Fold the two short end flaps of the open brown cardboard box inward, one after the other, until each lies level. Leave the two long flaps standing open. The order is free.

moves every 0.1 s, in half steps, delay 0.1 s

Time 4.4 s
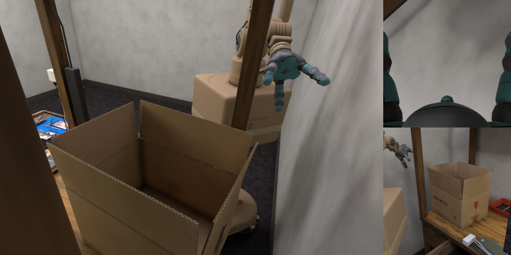C530 R569542380500553415590537523133t500420620i570540620m430540620e569438489

hold
R500504500
R500512500e500512500
R500524500e500528506
R500536500e500540506
R499546501e500542492
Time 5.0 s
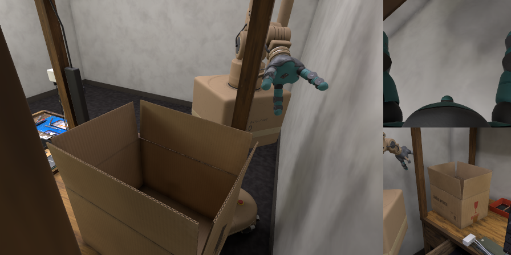C530 R569548380500553415590537523133t500420620i570540620m430540620e569443488

R500552500e501542477
R501546499e499542487
R500544500e499542496
R499540501e500540503
R500538500e500540503
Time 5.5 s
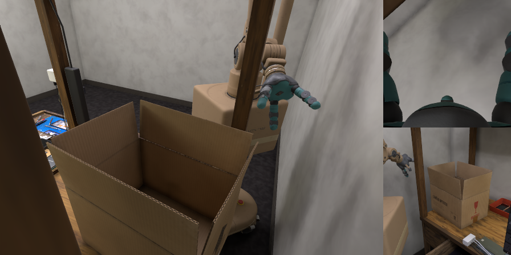C530 R569561380500553415590537523133t500420620i570540620m430540620e569455485

R500540500e500542503
R500540500e501542504
R500542500e500542497
R500540500e500542503
R500542500e500542503
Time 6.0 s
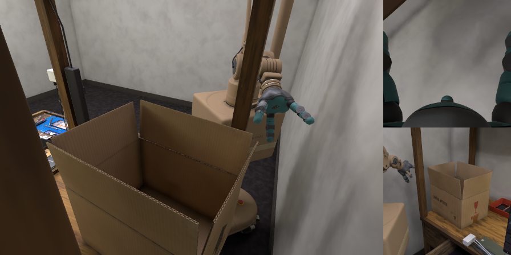C530 R569572380500553415590537523133t500420620i570540620m430540620e569466485

R499540501e500542500
R500540500e500542503
R500536500e499542511
R500526500e500538527
R499512501e500522521
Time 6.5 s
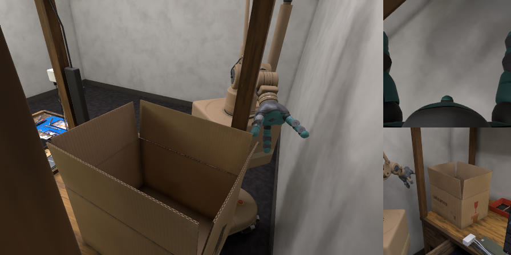C530 R569582380500553415590537523133t500420620i570540620m430540620e569478488

hold
R500500500
hold
hold
R510506505501498499500t500501500
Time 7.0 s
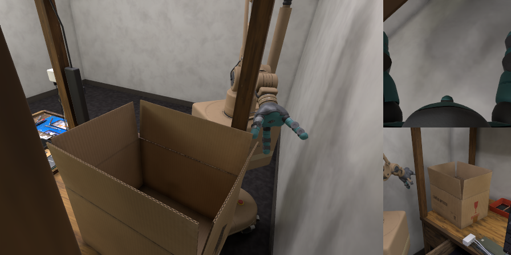C530 R569582380500553415590537523133t500420620i570540620m430540620e569478489

R521512511506494497500t500504500i496498500m504498500
R534524523510490496500t500507500i493496500m507496500
R546536536516486494500t500510500i491495500m509495500
R545548551523484493500t500511499i491495499m509495499
R539556562530484492500t500511499i491495499m509495499
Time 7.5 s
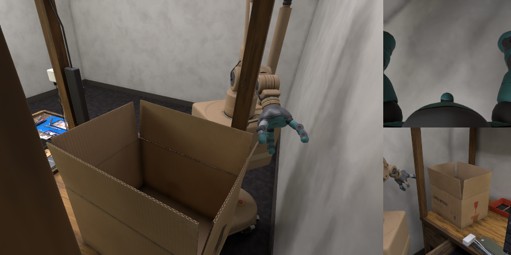C530 R579590388510563423589529536118t500431620i560535620m440535620e569478487

R523558571534486493500t500511499i491495499m509495499
R504558574537490494500t500506500i491495500m509495500
R485552570536494492500t500507501i492496501m508496501
R468544563536498492500t500502500i499499500m501499500
R453532553532500493500t500503500i498499500m502499500
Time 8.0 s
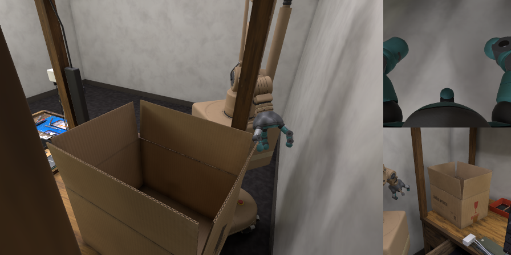C530 R578605407521582447587509548093t500442620i549528620m451528620e569479481

R441522542529504493500t500507500i492495499m508495499
R423512531525508491500t500501500i499500500m501500500
R410504522520510493500
R400492517516514494500t500498500
R394482514512516492500
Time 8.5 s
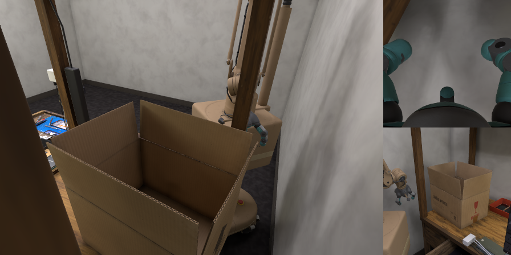C530 R557607415524590463591493542090t500444620i548528620m452528620e566479482

R393472513507518493500
R392466508503518495500
R395462508500518494500
R398458509499518496500
R399454507496518498500
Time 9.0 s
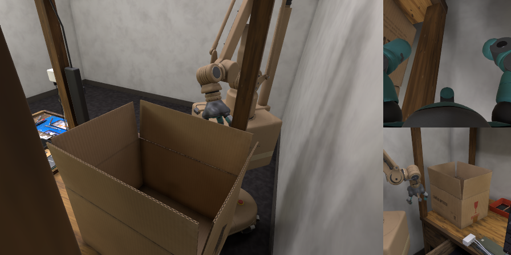C530 R529598417525589461595486527091t500444620i548528620m452528620e566478486

R401450506494518500500
R401448506493516501500
R401446506491516502500
R404444503491516502500
R406444501490514504500
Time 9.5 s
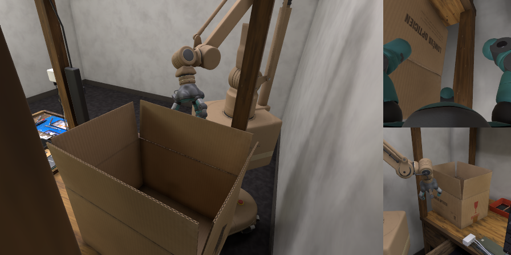C530 R503584419518586452598487514091t500444620i548528620m452528620e566478487

R405442496488514505500
R406440491490514507500
R407442484491512508500
R406446479491512511500
R407450474491510511500
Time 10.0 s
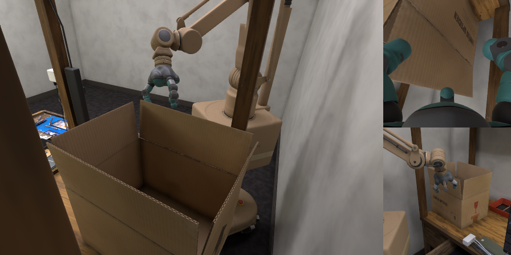C530 R477568415507582443600493503091t500444620i548528620m452528620e561479485

R407454465492510512500
R406462455495510515500
R408468448496508517500
R413476441498506518500
R417482435499506520500
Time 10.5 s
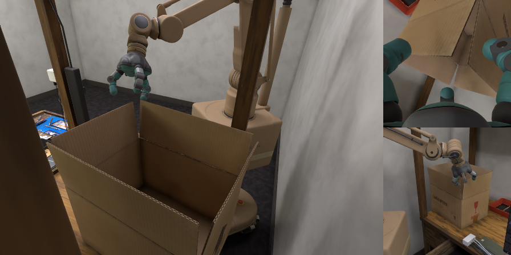C530 R453559403493579440600506497091t500444620i548528620m452528620e549481479

R430488437500506518500
R444492443501504516500
R460496458501502513500
R475498472500502508500
R491498487
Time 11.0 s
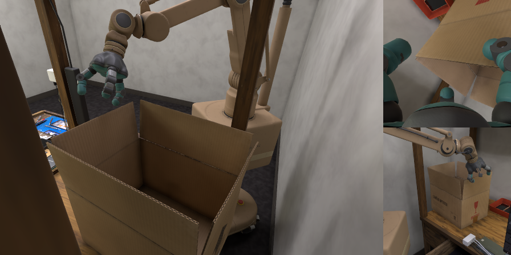C530 R439557389481578441598519494091t500444620i548528620m452528620e540485472

hold
R500500500500500503500
hold
hold
R498502491
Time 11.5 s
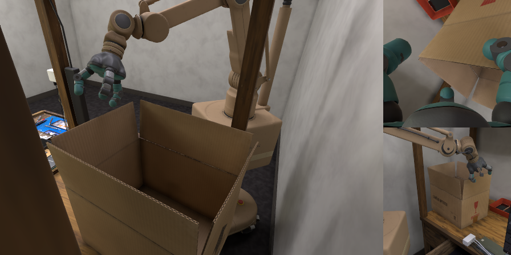C530 R439557389480578440598520494091t500444620i548528620m452528620e540485472

R491508478
R484516458501498501500
R483524442504496502500
R489528437504496502500
R500526441504496502500
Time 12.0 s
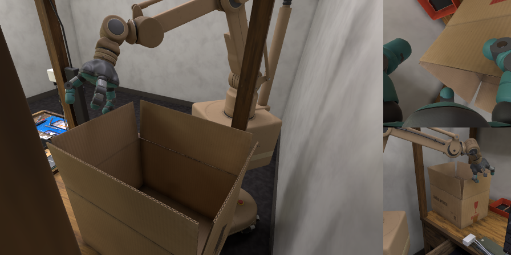C530 R436562377481579442598521497091t500444620i548528620m452528620e533489465

R514516455504496502500
R524508467503496500500
R536502471504494499500
R547502469507492499500
R559508464509492498500
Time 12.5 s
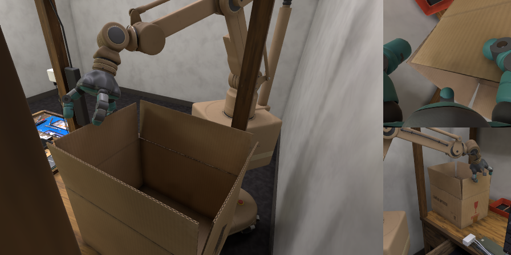C530 R443565367484582445598521503091t500444620i549528620m452528620e533491461

R564518461509492498500
R564528461507490499500
R560538462504488499500
R554550468504490499500
R548558473503492500500
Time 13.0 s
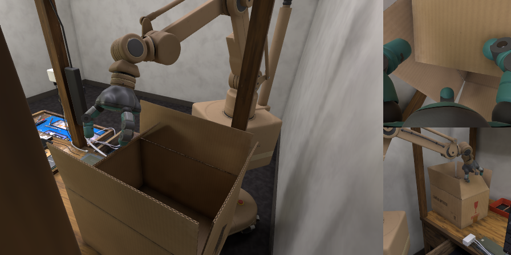C530 R460574356490585449597520513091t500444620i549528620m452528620e536491456

R539560478500492500500
R528558483501494499500
R513548491501496499500
R507536496
R506522500
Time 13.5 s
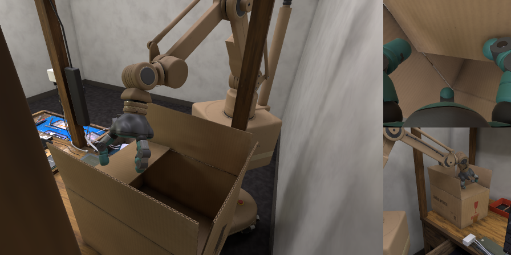C530 R466588352492585449597519517091t500444620i549528620m452528620e534495450

R503514500
R501510499
R500510497
hold
Ri504502501
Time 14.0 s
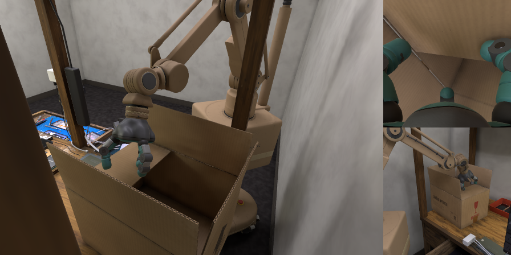C530 R467590353492586450597519518089t500444620i546526619m452528620e534495450

hold
Ri505503501
R500506494497500500500
R502502493497498497500i506504501
R506494489499496493500
R515482484502494485500i507504501
R524468481504492478500
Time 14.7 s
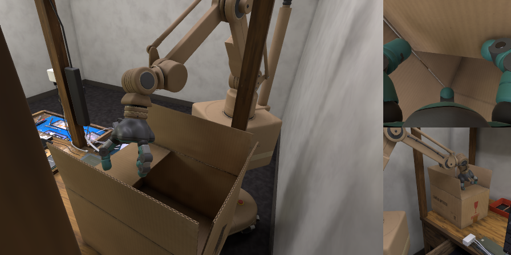C530 R468589352497587451597515520092t500444620i549528620m452528620e533496449

R535458476504490472500i499500500
R543456470506488468500i497498500
R550456463509488465500
R557456459509486465500
R568456456507486466500
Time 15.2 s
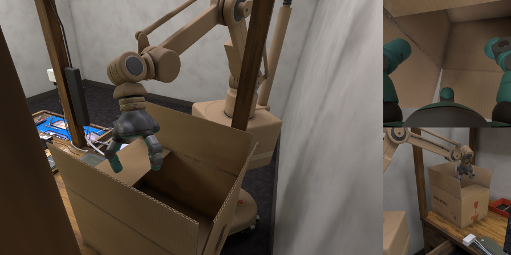C530 R479578343526587458594486530092t500444620i549529620m452528620e532500444

R574454450507486466500
R576454447506486468500
R576458447504486472500
R571466453505488479500
R563478457505490485500
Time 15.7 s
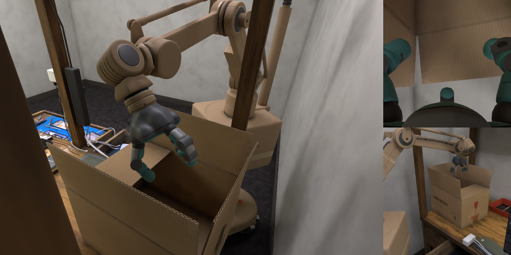C530 R500566330554578469582458539092t500444620i549528620m452528620e532507434

R559498458502490487500
R559514455499490490500
R559532455500490494500
R558544456500488494500
R543548467499490496500
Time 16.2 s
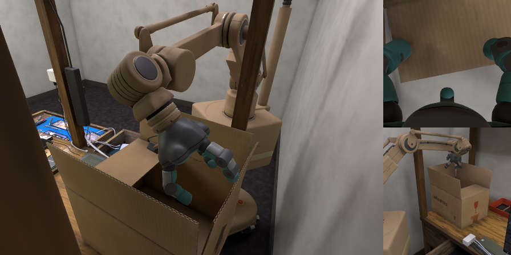C530 R516569318564574477574450546092t500444620i549528620m452528620e534516424

R525546480499494499500
R504534496
R488524508500502500500
R469508520500504500500
R457496527500506503500
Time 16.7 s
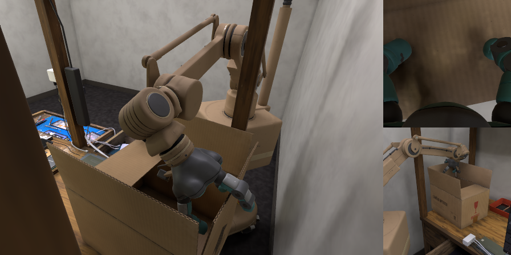C530 R519579315566572479572450548092t500444620i549528620m452528620e533520422

R446496535498508507500
R435504542498508513500
R431516543498508518500
R433526539497508521500
R436538536497506527500
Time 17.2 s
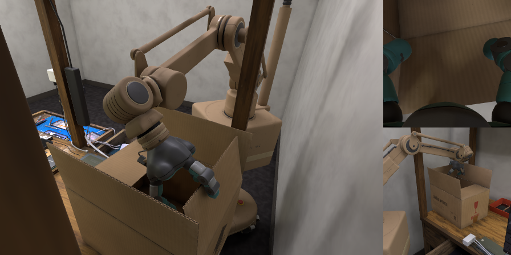C530 R503581325556578473580459544092t500444620i549528620m451528620e530513429

R442546534495506531500
R449552530494506535500
R456554526495506537500
R468550518497504532500
R481542512494504527500
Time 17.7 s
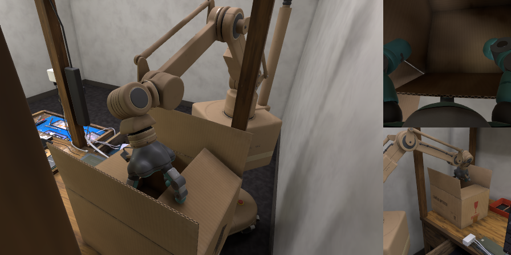C530 R488595333529590466590486540092t500444620i549528620m451528620e530508434

R491530505496502520500
R496520504498502513500
R499514501498502507500
R500508500498502504500
hold
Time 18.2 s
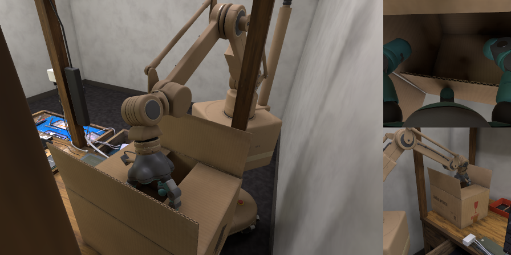C530 R486601335516591462592499539092t500444620i549528620m450529620e532507434

R501504499m502499500
hold
hold
R501492499500500503500m503498501
R503478500496500504500
R504454507491500505500m501499500
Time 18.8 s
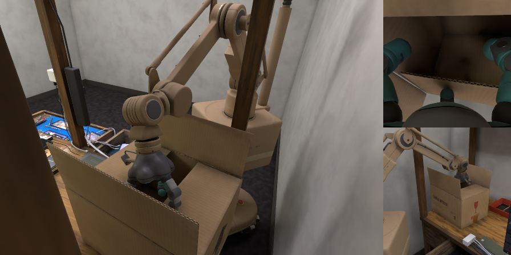C530 R486600335515591461592501538092t500444620i549528620m451528620e532505435

R499432514487502504500t500498500i501501500m498501500
R491418526487504504500t500494500i504503500m494503500
R482414537486506505500t500491500i507504500m492505500
R473420551486510505500t500489500i510505500m490506500
R463428560487512504500t500489500i510506500m490506500
